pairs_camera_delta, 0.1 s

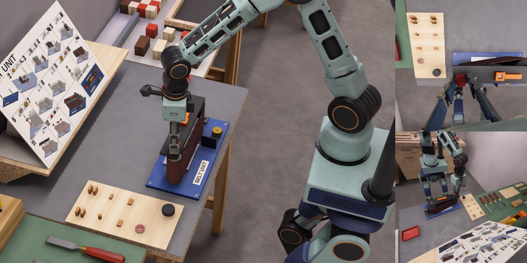R -64 29 1712, -3 71 71, 4 -71 71, 34. Base. Camera 1400, 3 -71 -71

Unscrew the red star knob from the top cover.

position x=+0 y=+0 z=+0 rotation rx=+0.4 ry=-8.3 rz=-8.2 grip=+12 | base forward=+0 left=+0 turn_left=+0.0
